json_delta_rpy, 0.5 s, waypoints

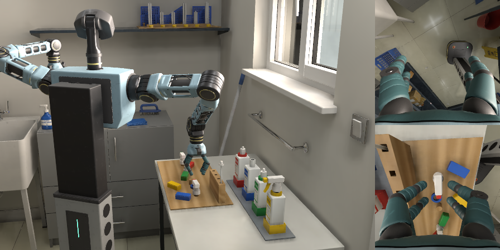R 200 -400 125, -7 -3 -100, -44 90 0, 37, tips 19 -27 131, 19 27 131, -19 27 131, -19 -27 130. L 342 409 436, 0 0 -100, 0 -100 0, 112, tips 19 66 131, 19 -66 131, -19 -66 131, -19 66 131. Base. Camera -1424 -889 840, 91 30 -28, 31 -95 0

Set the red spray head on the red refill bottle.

{"right": {"position": {"x": -0.8, "y": 2.0, "z": -8.5}, "rotation": {"roll": 0.0, "pitch": -0.2, "yaw": 0.1}, "thumb": {"thumb_x": 0.0, "thumb_y": 0.1, "thumb_z": -0.2}, "index": {"index_x": 0.0, "index_y": 0.1, "index_z": -0.1}, "middle": {"middle_x": 0.0, "middle_y": 0.1, "middle_z": -0.1}, "ring": {"ring_x": 0.0, "ring_y": -0.1, "ring_z": -0.1}}, "left": {"position": {"x": -1.3, "y": 0.8, "z": 0.0}, "rotation": {"roll": -0.1, "pitch": 0.0, "yaw": 0.0}}}
